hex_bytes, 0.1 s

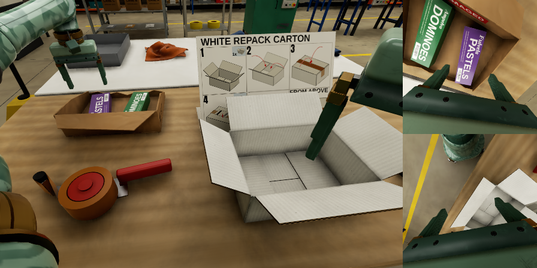R 177 158 121, 0 100 0, -79 0 61, 110. L -367 292 589, -1 100 0, -95 -1 -31, 90. Base. Head 38 41. Camera 420, 0 66 75, 100 0 0

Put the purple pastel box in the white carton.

8008008008008008000007F37EB8D0800800800358800800800800800
